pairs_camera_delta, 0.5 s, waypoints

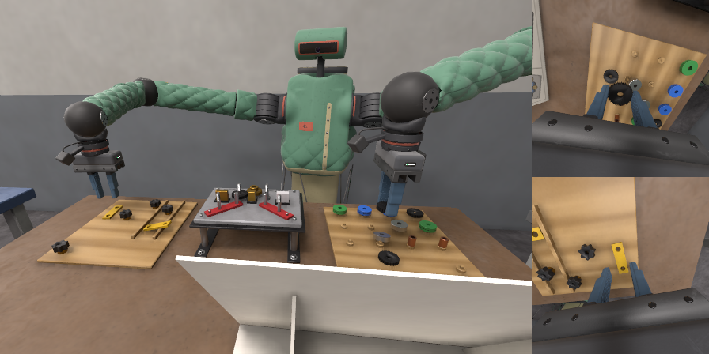R -449 47 715, 1 92 38, -100 2 0, 32. L 251 56 520, 1 92 38, 9 -38 92, 38. Camera 376, -1 -92 -38

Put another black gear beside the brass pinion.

R: position x=+1 y=+0 z=+0 rotation rx=-0.1 ry=-0.1 rz=+0.1 | L: position x=-175 y=-58 z=+65 rotation rx=+0.1 ry=+0.0 rz=+0.1 grip=-10
